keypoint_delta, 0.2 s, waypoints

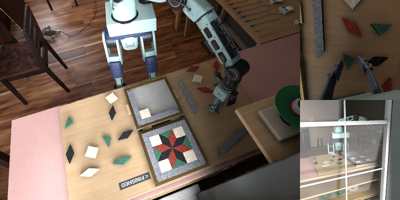R 310 833 455, 0 100 0, 79 0 62, 56. Base. Camera 870, -4 86 51, 100 4 0

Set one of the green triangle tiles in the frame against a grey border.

R500500500524500519476500481 B500500500
